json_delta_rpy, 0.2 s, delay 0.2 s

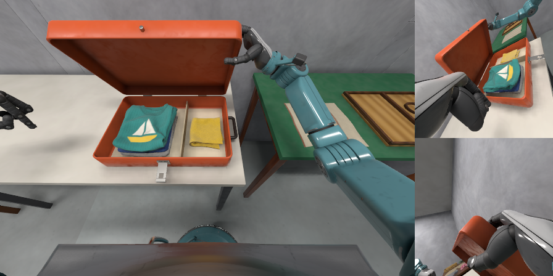R 599 -47 329, -31 95 0, 80 26 54, 66, tips 15 7 125, 21 87 126, 4 87 125. L 414 472 215, 12 -12 -98, -71 68 -18, 0, tips 21 -45 81, 17 -48 125, 6 -43 75. Base. Head 0 54. Camera 174 0 492, 58 0 -81, 0 -100 0

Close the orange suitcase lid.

{"right": {"position": {"x": -10.0, "y": 0.8, "z": -5.4}, "rotation": {"roll": -1.7, "pitch": -2.7, "yaw": 1.2}, "grip": 0.71, "thumb": {"thumb_x": 0.0, "thumb_y": -0.9, "thumb_z": 0.0}, "index": {"index_x": 0.0, "index_y": 1.2, "index_z": 0.0}, "middle": {"middle_x": 0.0, "middle_y": 1.0, "middle_z": 0.0}}}
